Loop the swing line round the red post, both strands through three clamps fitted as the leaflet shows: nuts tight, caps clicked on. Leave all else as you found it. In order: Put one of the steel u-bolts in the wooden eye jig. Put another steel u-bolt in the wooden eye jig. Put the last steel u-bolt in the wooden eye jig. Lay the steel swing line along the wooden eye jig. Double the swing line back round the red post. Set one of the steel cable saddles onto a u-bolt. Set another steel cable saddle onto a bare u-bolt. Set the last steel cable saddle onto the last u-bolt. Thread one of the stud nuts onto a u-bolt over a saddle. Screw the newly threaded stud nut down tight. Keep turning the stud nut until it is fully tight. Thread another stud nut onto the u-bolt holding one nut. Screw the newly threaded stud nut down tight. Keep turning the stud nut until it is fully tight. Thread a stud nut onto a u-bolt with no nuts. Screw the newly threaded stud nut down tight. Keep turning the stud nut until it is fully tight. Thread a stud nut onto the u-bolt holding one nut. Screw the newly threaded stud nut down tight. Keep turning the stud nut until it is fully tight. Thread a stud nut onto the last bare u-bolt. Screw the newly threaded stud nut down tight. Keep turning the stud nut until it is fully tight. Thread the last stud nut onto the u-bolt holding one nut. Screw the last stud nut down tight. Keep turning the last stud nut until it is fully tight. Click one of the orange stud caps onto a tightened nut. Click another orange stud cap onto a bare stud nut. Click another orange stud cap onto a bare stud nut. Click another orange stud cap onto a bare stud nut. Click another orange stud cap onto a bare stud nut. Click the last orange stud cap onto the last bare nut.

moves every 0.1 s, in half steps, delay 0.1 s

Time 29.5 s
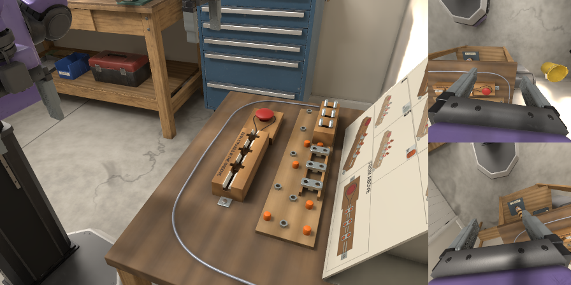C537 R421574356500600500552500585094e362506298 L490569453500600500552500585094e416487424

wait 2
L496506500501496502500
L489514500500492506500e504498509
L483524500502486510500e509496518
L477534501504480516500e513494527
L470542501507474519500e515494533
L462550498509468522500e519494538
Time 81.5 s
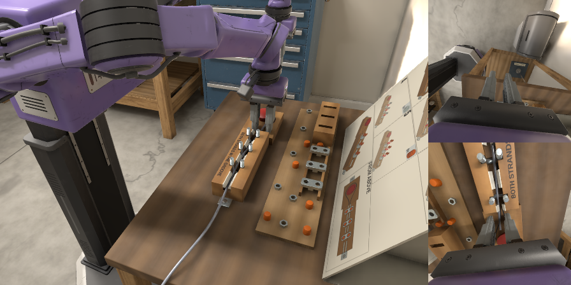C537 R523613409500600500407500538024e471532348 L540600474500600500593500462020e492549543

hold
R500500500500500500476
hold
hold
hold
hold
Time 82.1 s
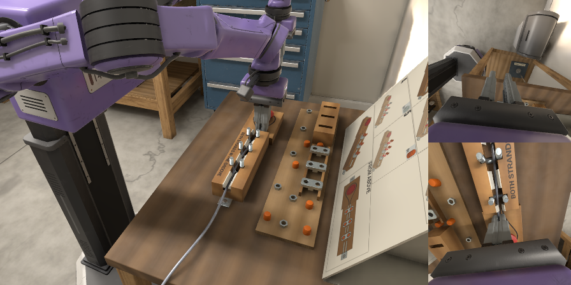C537 R523613409500600500407500538004e471532349 L540600474500600500593500462020e492549543

hold
R484498508
R468498519e497494497
R457498532
R457498540
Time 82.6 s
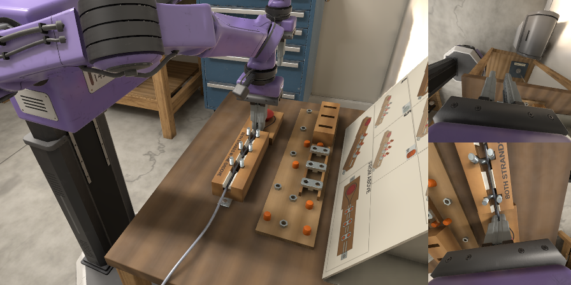C537 R520613410500600500407500538004e471531348 L540600474500600500593500462020e492549543

R464498551501502502500 L500498500
R472500557501504502500
R487500561501508502500
R501500560500516500500
R515500556500530500500e510506555
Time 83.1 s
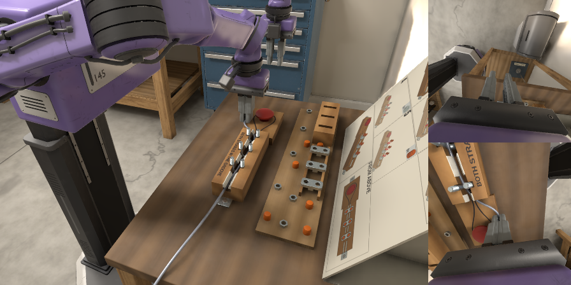C537 R515613421500600500408500540004e471529354 L540600474500600500593500462020e492550543

R523500550500546500500e508504556
R527500540502560499500e505500552
R529498532502570499500e502496549
R531498523502574499500e501496545
R533498516500574500500e501500543
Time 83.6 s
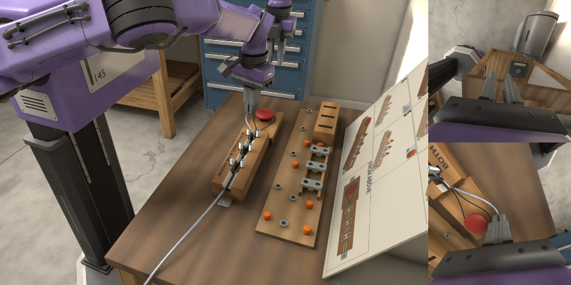C537 R520613431500600500434500575004e473530368 L540600474500600500593500462020e492550543

R534500512500574500500e503510534
R535500507500574500500e507522525
R536500503500576500500e507532513
R536498497499576498500e508532508
R535500493499576498500e507534504
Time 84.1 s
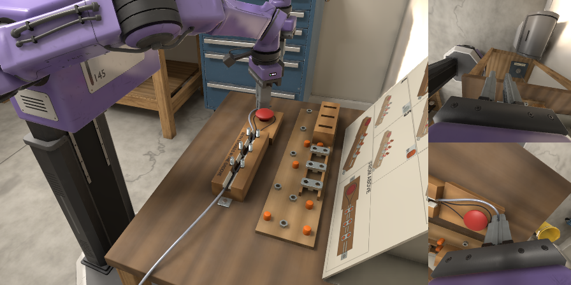C537 R527613433499600500478500597004e473532373 L540600474500600500593500462020e492550543

R534500487499574498500e507530502
R533500483500574500500e504526501
R531500477500574500500e503524495
R526500474500576500500e503516495
R523500471500576500500e500506494
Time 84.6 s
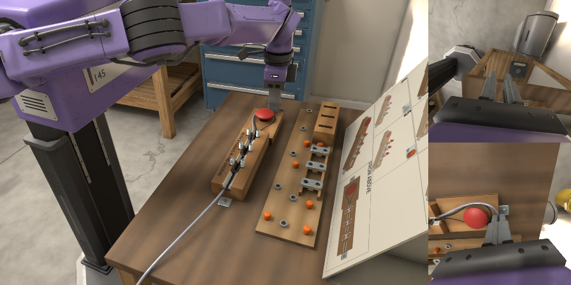C537 R535613429500600500537500593004e475540373 L540600474500600500593500462020e492550543

R519500468500576500500e500496494
R516500465500574500500
R509500464500574500500
R505500464500574500500
R496498460500574500500
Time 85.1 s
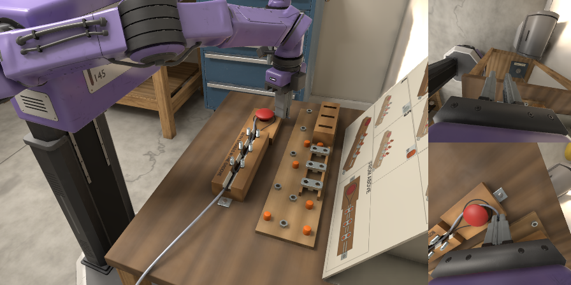C537 R538613423500600500577500564004e475538371 L540600474500600500593500462020e492550543

R488498455500574500500e493468467
R479498452500570500500e489462457
R470498450500566500500e486456456
R466496449500554500500e481448459
R464492449500544500500
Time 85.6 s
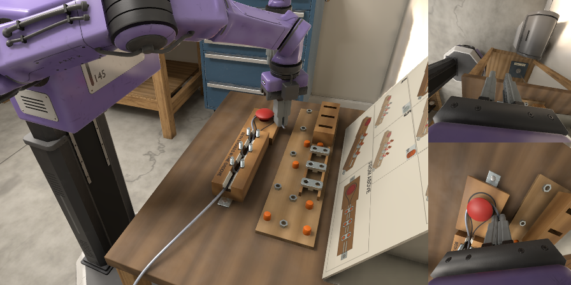C537 R535613413500600500598500518004e473531364 L540600474500600500593500462020e492550543

R463484452501534502500
R464474456499530502500
R463466462499524502500
R460462467498520501500 L499500496500500500503
R454464467500514500500e461436485 L494500477500502500500
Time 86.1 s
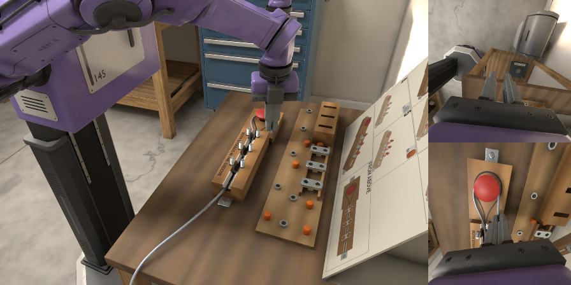C537 R527608403500600500600500492004e467517356 L540600474500600500593500462023e492550543

R447472462500512500500e453426496 L487500452
R438482452501510502500e449428495 L478502415500504500500
R435490442501510502500e446434491 L472502385500504500500
R439496433501512502500e446444485 L467504366500506500500
R445498425501516502500 L466504356
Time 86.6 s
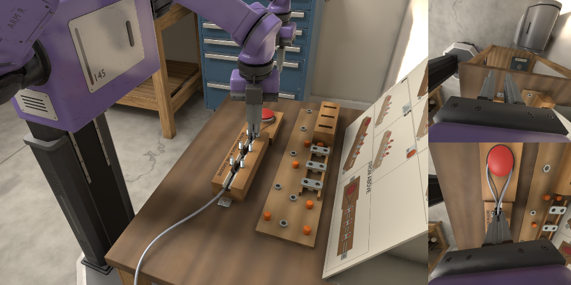C537 R515604393500600500599500483004e456503353 L536600456500600500592500460023e503541533

R454498419501522502500 L463504352499506498500
R462498417501524502500 L463504352e573454377
R467498414498524501500e460472482 L463502352498506499500e563464370
R470498411498524501500 L463504352e553472364
R470498411498518501500 L464504354498506501500e542476359
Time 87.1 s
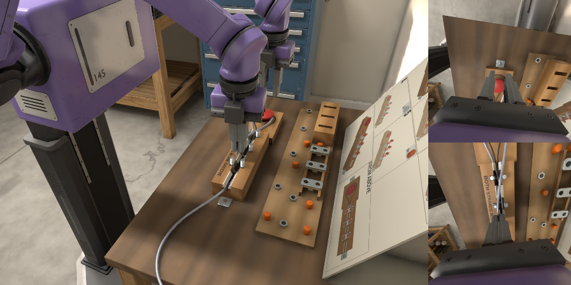C537 R507603375500600500594500467004e447496348 L529601426500600501590500457023e519531507

R469498413 L464504361e531484364
R467500414498504501500 L469502382498504501500
R467502414498502501500 L476500409
R468510426 L486498448
R474520439 L496498476
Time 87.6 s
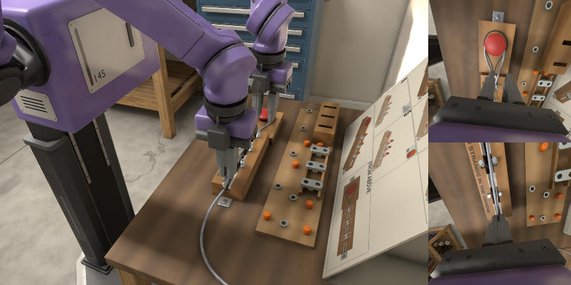C537 R500604357500600500593500462004e439494339 L523602403500600501589500454023e523528484

R483532459
R492538477
R496530491
R497518497 L500500500
hold
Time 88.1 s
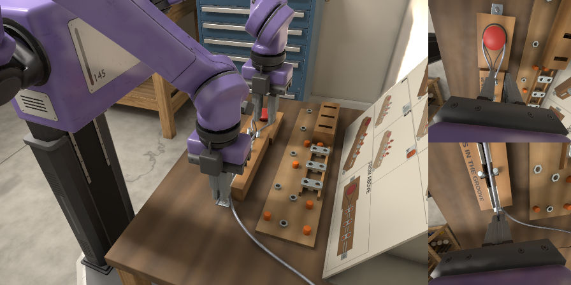C537 R498610352500600500593500462004e440496337 L524602402500600500589500455023e523528484

hold
hold
hold
L505504511497508503500
L509508520493516504500
L512510530491522504500
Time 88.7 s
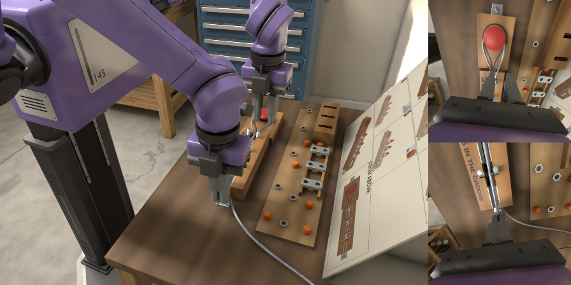C537 R498610352500600500593500462004e440496337 L524602403499600499588500453023e523529486

L512512530491522504500
L508518521493516504500
L503526510
L499534502e505524503
L500532500e505522497
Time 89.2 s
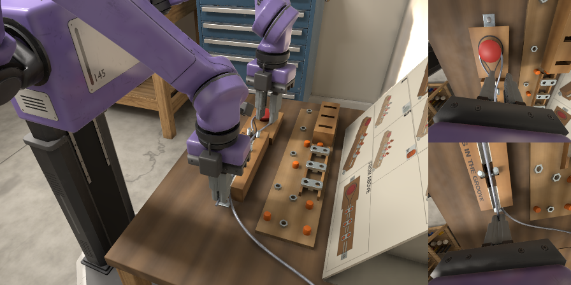C537 R498610352500600500593500462004e440496337 L526605407496600494582500443023e524533493

L500524500
hold
R500500500
hold
L500500500500500500477
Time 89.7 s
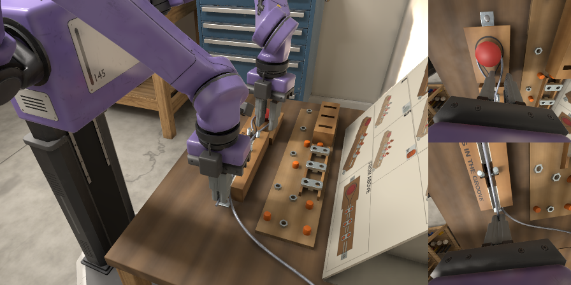C537 R498610352500600500593500462004e440496337 L526610408496600494582500442023e524536492

hold
hold
hold
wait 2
L498500501502508499500
R499500498 L496500501503516497500
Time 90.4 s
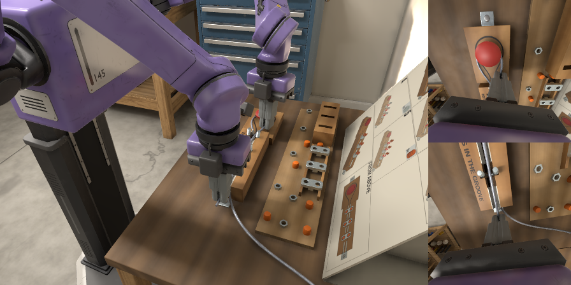C537 R498610352500600500593500462004e440496337 L526610408496600494581500442004e524536492

R499500496e495504489 L491500504505528495500
R498500494e495504487 L489502505506536492500
Re496504491 L489502507509536494500
R497500495 L491504506509530494500
R497504497500500500500 L495506505509518494500
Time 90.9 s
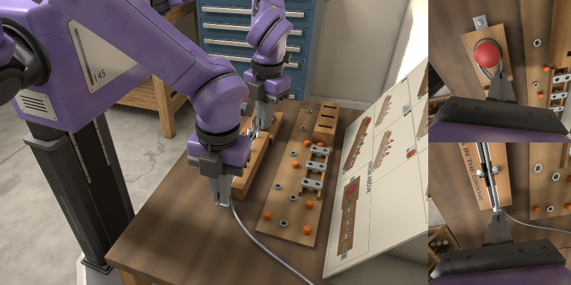C537 R498610351500600500593500462004e440497335 L524610408499600498568499427004e525536491

R497510497 L499508504508508492500
R497514497 L501512504510502489500
R497516495 L501514502510500489500
R497512495 L501512502510500489500
R497510497 L501510504508500492500
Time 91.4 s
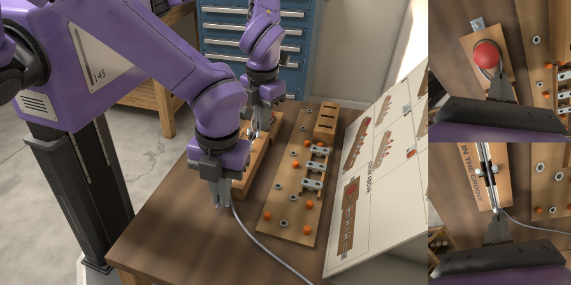C537 R498612351500600501593500462004e441498335 L523612408506600504564500423004e525535486

L503506503505498495500
L505504503503496497500
R496502499 L506502500502490499500
R494502500 L506502500502486499500
R492502500 L506502500502486499500
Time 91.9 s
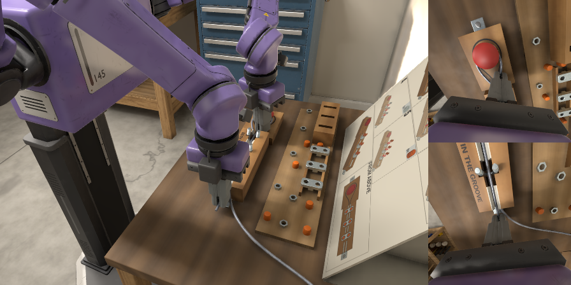C537 R498613352500600501593500462004e441498335 L524613408507600506566500425004e525534485

L506502500502488499500
R496500499 L504500501502492499500
hold
hold
hold
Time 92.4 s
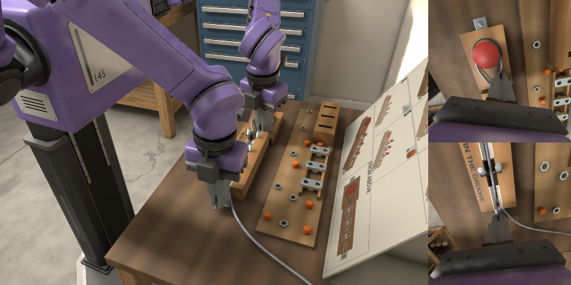C537 R497613352500600500593500462004e441498336 L525613408507599507571500430004e525533484

L502502501500500500510
hold
hold
hold
L500490500e501500502
L500470500e497490505
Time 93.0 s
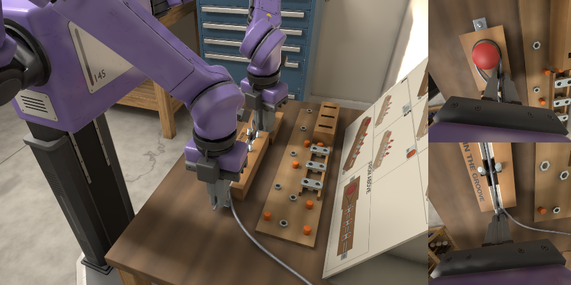C537 R497613352500600500593500462004e441498336 L525613408507600507571500430014e525534484

L497454497498492501500e496484507
L491446490495482503500
L487450483489472507500
L486458477487468512500
L489470480488472511500
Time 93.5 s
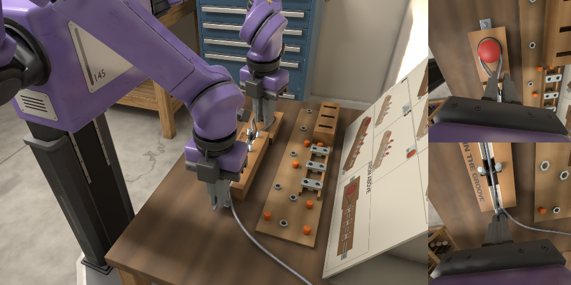C537 R497613352500600500593500462004e441497336 L524604406504600504578499438014e523529486

L493482487494482508500
hold
hold
hold
hold
R500500500500500500514 L514504490499476498518
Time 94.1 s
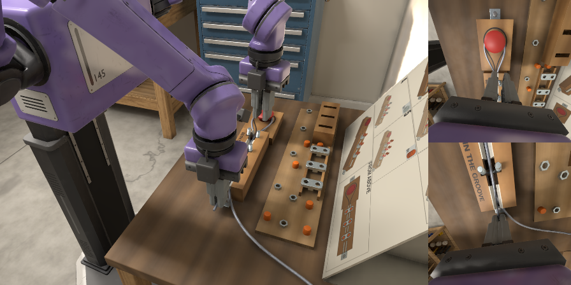C537 R497613352500600500593500462004e441497336 L522601404500600500584500446014e523528486

R498498499500496500500 L528506480499452498500
R490486486500476500500 L542510472500428500500e498492468
R480470472500452500500 L550510468500418500500e499494463
R470456456500430500500 L553512467500412500500e498494459
R464448449500416500500 L553510465499410498500e495490456
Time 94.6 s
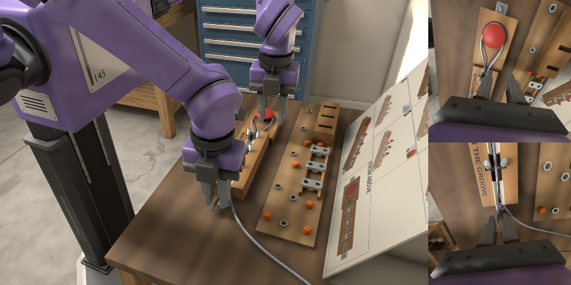C537 R496611350500600500596500473018e438497333 L528602400500600500598500478032e523527481

R463444446500410500500 L553510465499408498500e494492454
R461442444500406500500 L553510465499410498500e492492453
R463442444498406501500 L555510467500410500500e492496453
R461442444499406502500 L555510467500410500500e491500451
R461442444499406502500 L553510465498410501500e493506448
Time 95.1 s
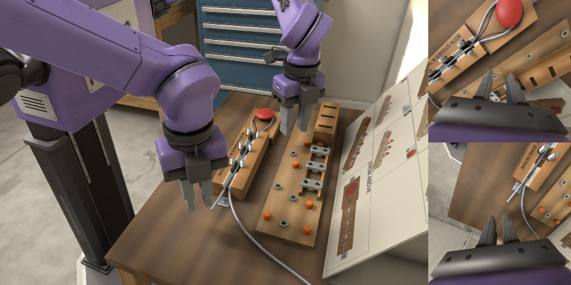C537 R487598337501600500590499543018e415502315 L541605393500600501587500549032e521526469

R461442446501408502500 L552512468499410498500e491506449
R464448449500414500500 L550510468499418498500
R470456456500426500500 L542508472499428498500
R480472470499450502500 L528504482499452498500
L514502492
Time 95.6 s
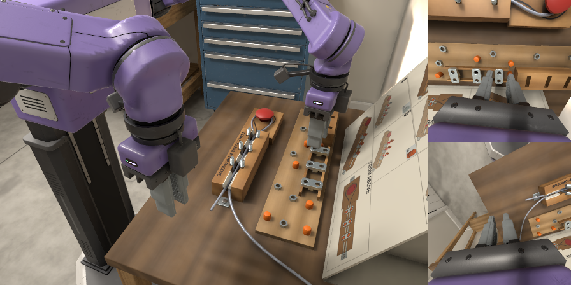C537 R480588327501600501552499585018e402509308 L551607386500600501548500588032e520527460

R497494497
L502500501
hold
hold
hold
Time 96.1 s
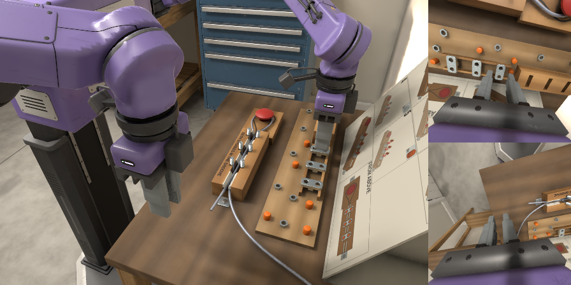C537 R479586325500600500542500591018e400510308 L553607386500600500538499593032e519527458

L499514502
L497526505
L497534505
L499530502
L500520500
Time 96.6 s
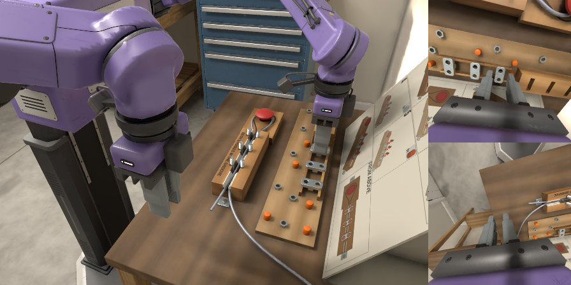C537 R479586325500600500542500591018e400510308 L552611386500600500538499593032e520529458

hold
hold
hold
L500500500498500501468
hold
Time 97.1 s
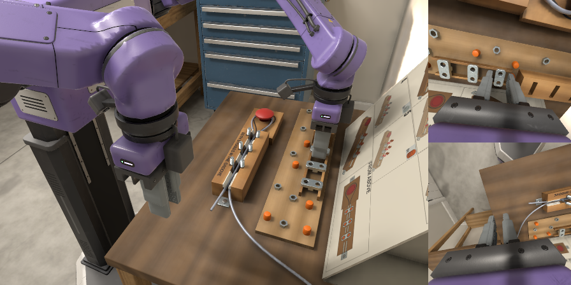C537 R479586325500600500542500591018e400510308 L552613386500600500538500592030e520529458

hold
hold
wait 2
L498480501
L496458501e496482509
L483434506e492462519
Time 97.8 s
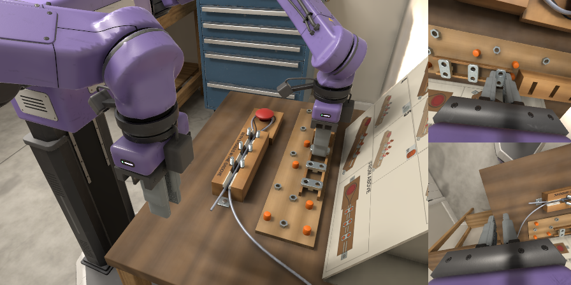C537 R479586325499600500542500591018e400510308 L552611386500600500538500593019e520528459

L462424512e489450530
L429436523502498499500e485440539
L400458530e483440546
L385480534e483444544
L385494534501498502500e481452538
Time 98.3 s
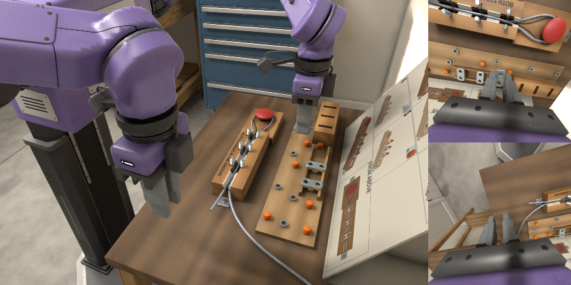C537 R479586325500600500542500591018e400510308 L538599390501600500537500593019e517516467

L406504529e484464527
L431510522e490478517
L460508513
hold
hold
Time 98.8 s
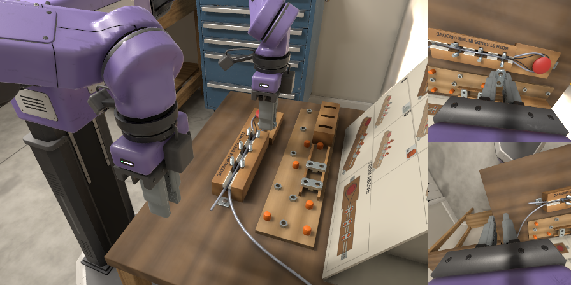C537 R479586325500600500542500591018e400510308 L524600394500600500537500593019e514511470

hold
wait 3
L487504507500502500500
L476506512
L465508517500504500500
L465510517
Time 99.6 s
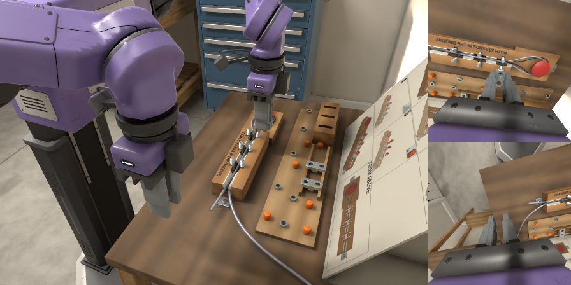C537 R479586325500600500542500591018e400510308 L521601395500600500537500593019e514511471

L474518513
L487524507e506510498
L497528503
L498528501
L499528502
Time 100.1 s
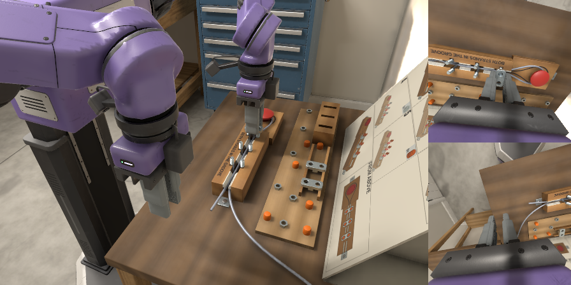C537 R479586325500600500542500591018e400510308 L517605397500600500538500592019e514511472

L497526503
L497518503
hold
hold
hold
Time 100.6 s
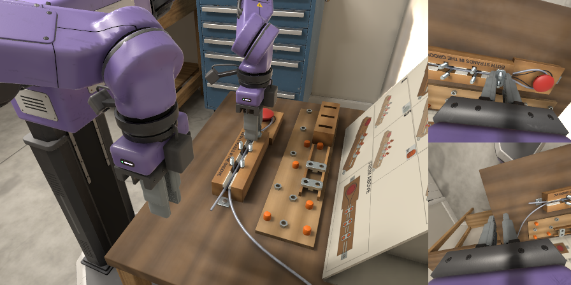C537 R479586325500600500542500591018e400510308 L517609398500600500538500592019e515512470

L500502500500500500511
hold
hold
hold
L500488500
L500468500
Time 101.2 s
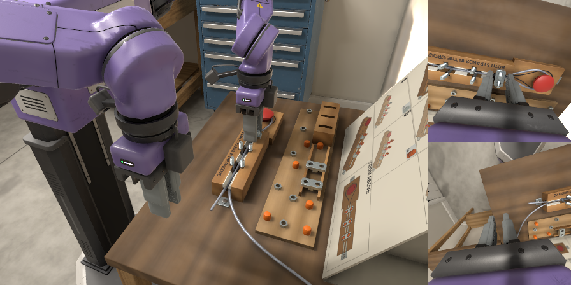C537 R479586325500600500542500591018e400510308 L517609398500600500538500592030e515512470

L510446491500500500503e492486510
L529430476e492488502
L556436454e499504480
L582458433e504522451
L599482418e510544429
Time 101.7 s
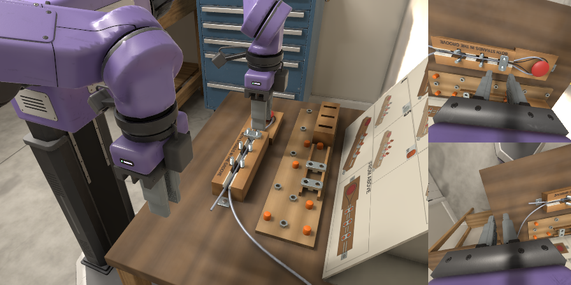C537 R479586326500600500542500591018e400510308 L524597391500600500538500592033e514511469

L607496412e509558415
L604512415e505568410
L594532424e502578413
L570550442
L543560466
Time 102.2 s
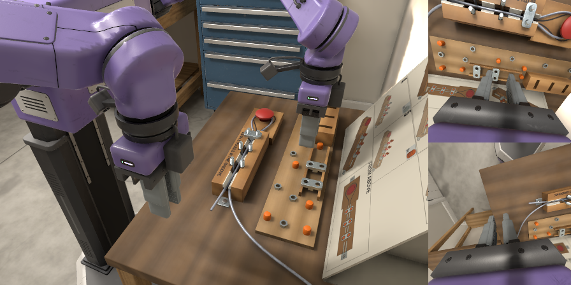C537 R479586325500600500542500591018e400510308 L545601375499600501538500592033e516526451

L519552485
L505532497
L502514499499498498500
hold
hold
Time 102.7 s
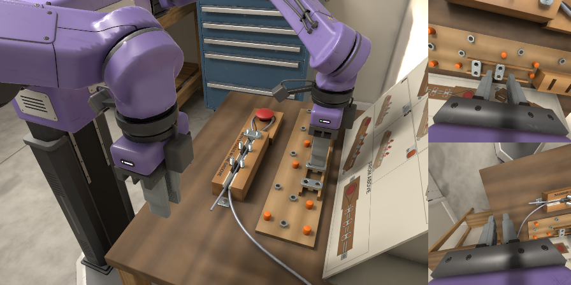C537 R479586325500600500542500591018e400510308 L548607373500600500538500592033e516530448

L500500500
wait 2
L498512501
L496524501
L494532502
L496530501
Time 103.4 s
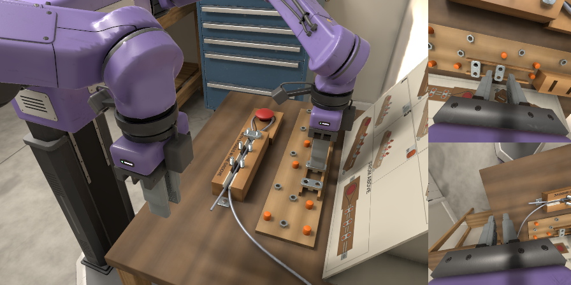C537 R479586325500600500542500591018e400510308 L547610373500600500538500593033e516532447

L498520501
hold
hold
hold
L500500500500500500467
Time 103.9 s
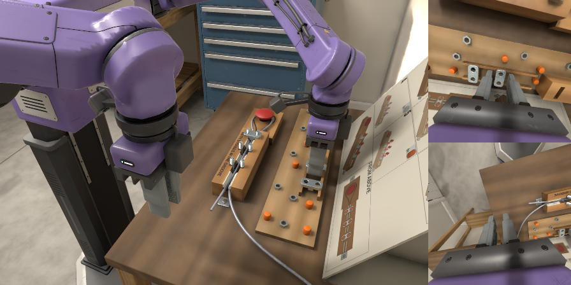C537 R479586325500600500542500591018e400510308 L547613373500600500538500593033e516533447

hold
hold
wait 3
L500480500
L496458501
L483434506e497460521
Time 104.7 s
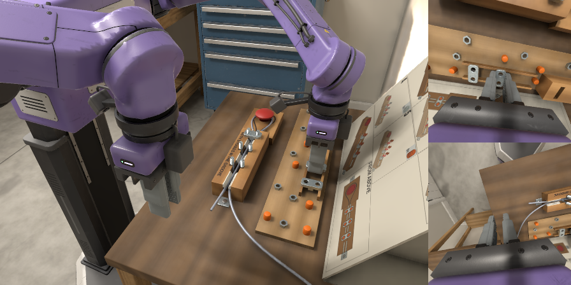C537 R479586325500600500542500591018e400510308 L547612373500600500538500593019e516531447

L464424512e496448532
L432436524e495436543
L403458532e490432548
L386480538e487436547
L386494538e485446539
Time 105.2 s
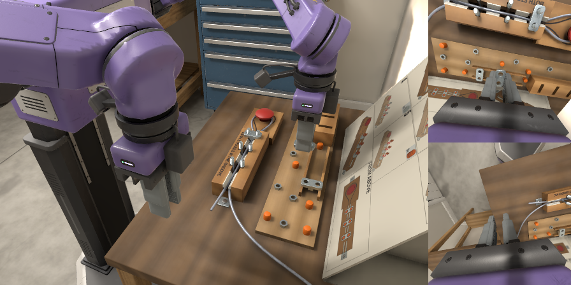C537 R479586325499600500542500591018e400510308 L535599377501600500538500593019e514518455

L405502533e489460528
L430508525
L460508515
hold
hold
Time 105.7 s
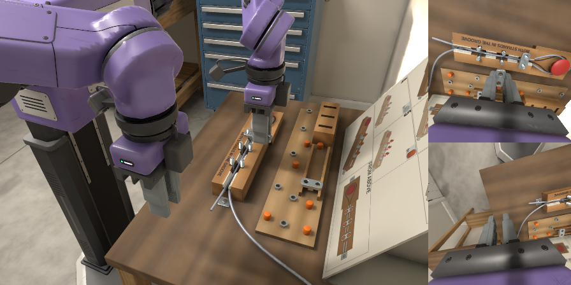C537 R479586325500600500542500591018e400510308 L519600382500600500538500593019e512513459

hold
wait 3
L485502506
L470506512
L457508517500502500500
L457510517
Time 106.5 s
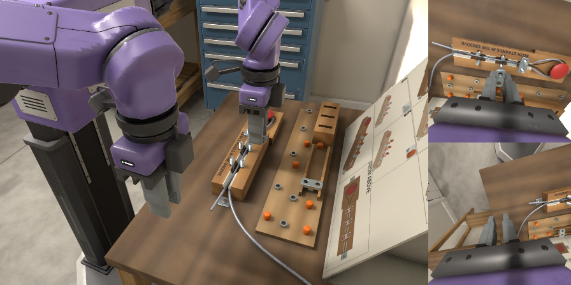C537 R479586325499600500542500591018e400510308 L516601383500600500538500593019e511511460

L468516512
L485524506e504508499
L496528501
L502530499
L502528499
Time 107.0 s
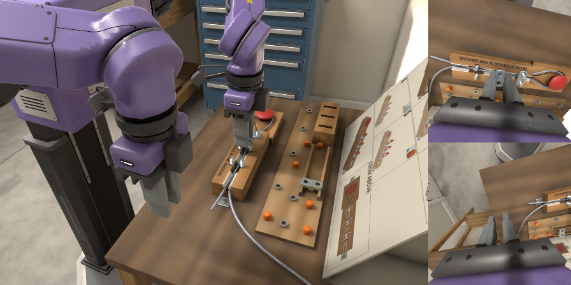C537 R479586325500600500542500591018e400510308 L511604385500600500538500592019e511511460

L504536501
L504538501
hold
hold
hold
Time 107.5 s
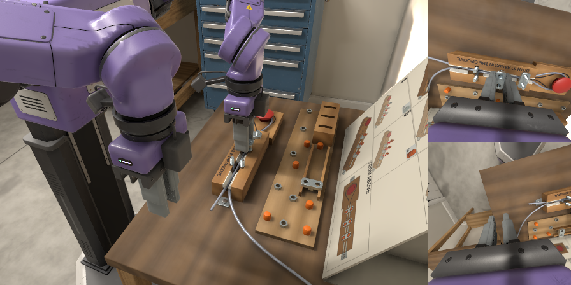C537 R479586326500600500542500591018e400510308 L511607385500600500538500592020e512512459

hold
L505504503
L505490503
L504472501
L504456499e495486514
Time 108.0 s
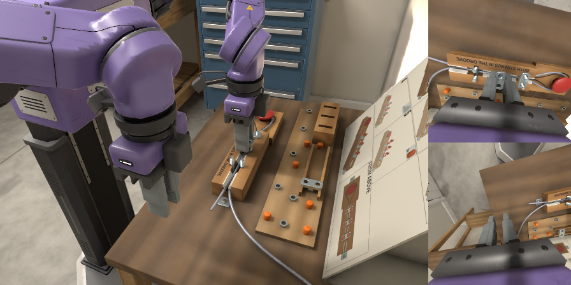C537 R479586325500600500542500591018e400511308 L511606385500600500538500592019e511512459

L513458495
L526472489
L537488484
L539496484500498500500
L528500489
